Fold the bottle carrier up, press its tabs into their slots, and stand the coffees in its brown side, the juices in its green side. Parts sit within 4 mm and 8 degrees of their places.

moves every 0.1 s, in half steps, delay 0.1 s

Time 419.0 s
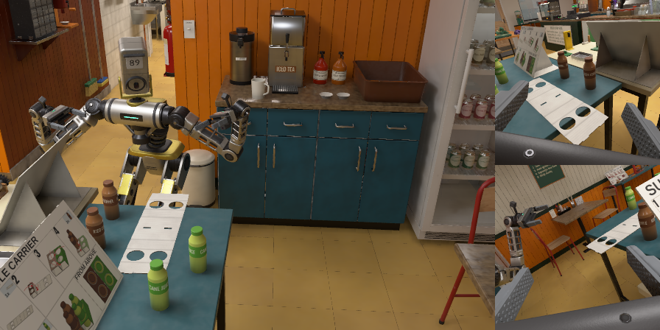C526 R321682715589507456455519413110e262741774 L459677690431514428435534568110e486734760

hold
R500496500 L500496500
R500488500e500488500 L500488500e500488500
R500478500e502476501 L500478500e500476500
R500466500e501466503 L500466500e499466502
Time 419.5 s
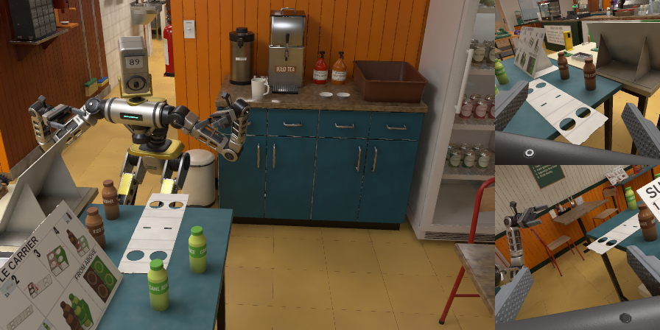C526 R321680715589507456455519413110e262740774 L459675690431513428435533568110e486733760

R500456500e500458500 L500458500e500458500
R500448500e497450496 L500448500e504450497
R500446500e496450494 L500446500e504448495
R500452500e497454496 L500452500e504454497
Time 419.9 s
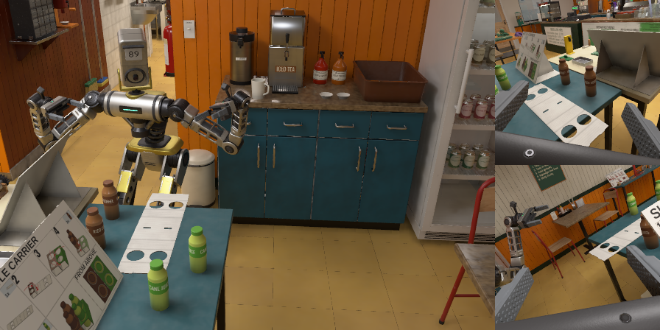C526 R321670715589507456455519413110e262730774 L459665690431514428435533568110e487724760

R500460500e500460500 L500460500e500460500
R500462500e501462503 L500462500e499462502
R500460500e502460501 L500460500e500460500
R500460500e502460501 L500460500e500460500
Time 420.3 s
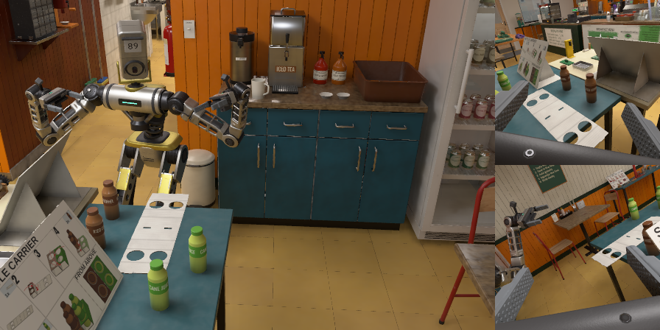C526 R321661715589507456455519413110e262721773 L459656690431514428435533568110e487714760

R500460500e500460500 L500460500e500460500
R500462500e499460502 L500462500e500462500
R500460500e500460500 L500460500e500460500
R500458500e500460500 L500460500e500460500
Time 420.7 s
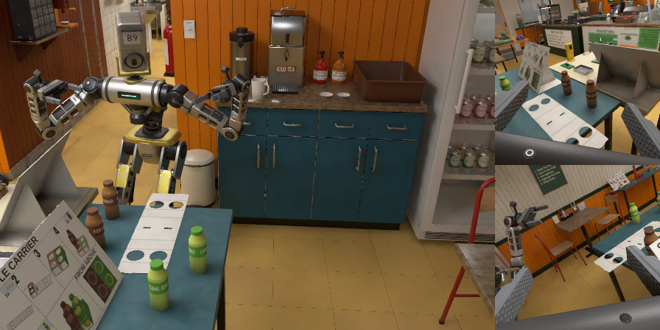C526 R321651715589507456455519413110e262710773 L459646690431514428435533568110e487704759

R500460500e500460500 L500460500e500460500
R500462500e501462503 L500462500e499462502
R500460500e502460501 L500460500e500460500
R500460500e500460500 L500460500e500460500
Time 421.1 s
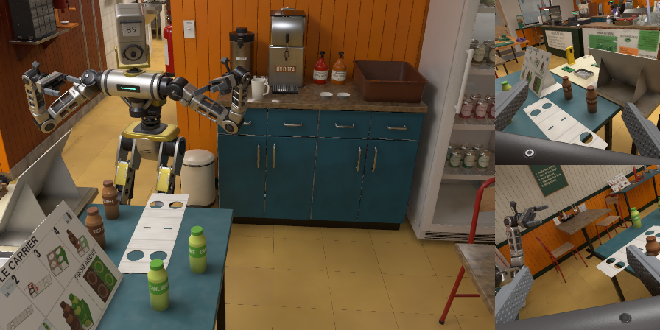C526 R321643715589507456455519413110e262704773 L459639690431514428435533568110e487697760

R500462500e500460500 L500460500e500462500
R500466500e501464503 L500464500e497464501
R500472500e505470507 L500474500e494470504
R500484500e504482506 L500486500
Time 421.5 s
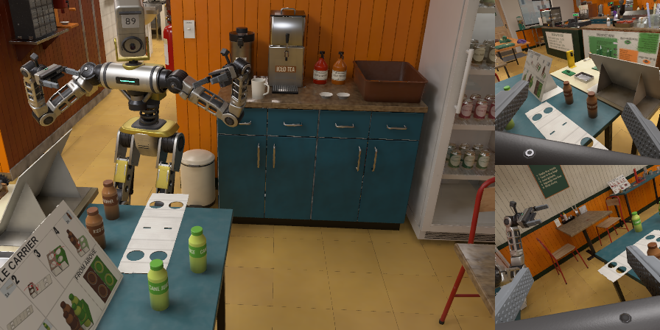C526 R321635715589507456455519413110e262695773 L459631690431513428435534568110e487689760

hold
hold
hold
hold
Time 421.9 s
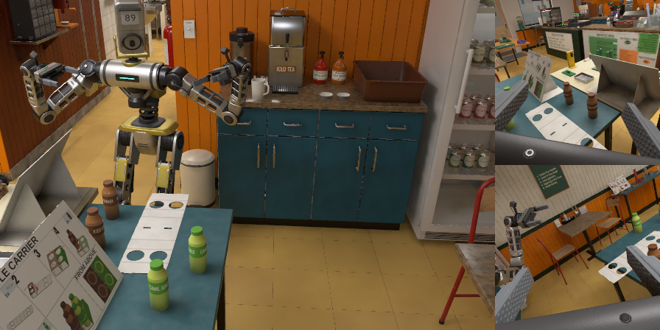C526 R321634715589507456455519413110e262693774 L459630690431514428435533568110e486687760

hold
R515510496 L494502490486490487500
R530524492 L488506479471480473500
R538532490 L483508472461472461500
R542536487 L482506469456466457500
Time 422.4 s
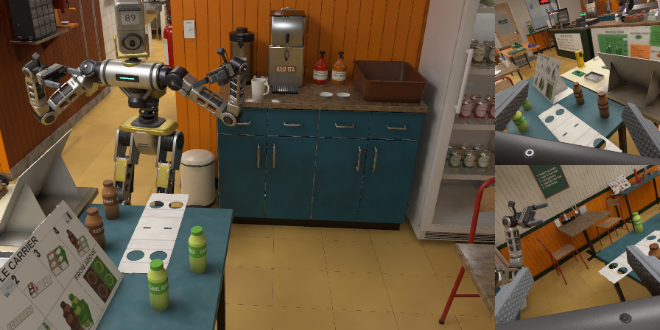C526 R324637715589507456455519413110e263695774 L458630688438512422435546560110e485689761

R545536489 L482504469454464453500
R545536489 L483504467454464453500
R544536488 L481502466456464452500
R544536488 L479500470456464452500
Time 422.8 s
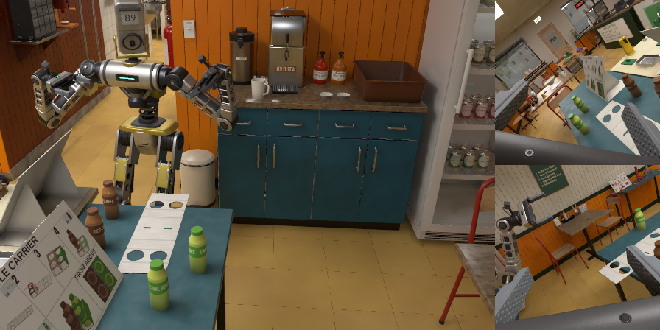C526 R333644712589507456455519413110e268699775 L454632681463501407446581522110e480696763

R538530490 L478498472457466451500
R531524491 L476496475457468451500
R518514495 L471492482455472450500
L468492489454474449500
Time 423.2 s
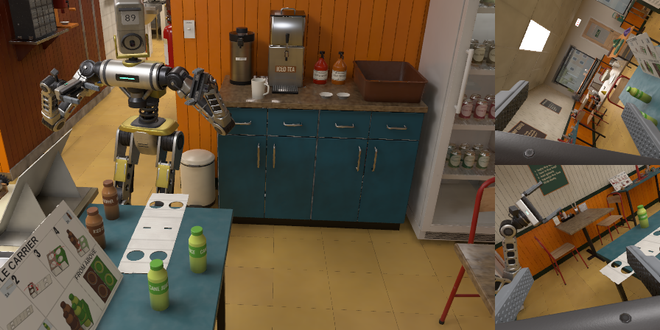C526 R342651710589507456455519413110e272703775 L449631674484479404479596483110e475702764

L463492498452476448500
L461494503453476446500
L460496510454476444500
L458496513456478443500
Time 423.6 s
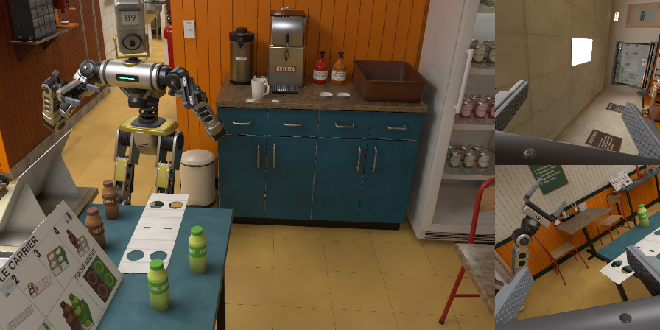C526 R342652710589507456455519413110e272704775 L441630673487452413522584450110e465710765

L455498514458478444500
L454498513456478443500
L454500513456480443500
L454502513456480443500
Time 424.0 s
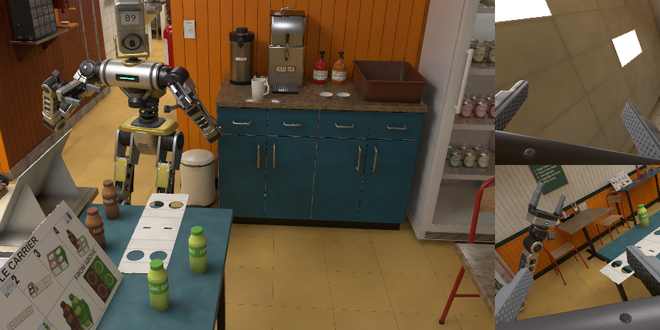C526 R342652710589507456455519413110e272704775 L430629676474432431564541435110e461713766

L456504512454478444500
L455506511453478446500e491502478
L455506511452478448500e486504473
L453510510451476450500e490502471
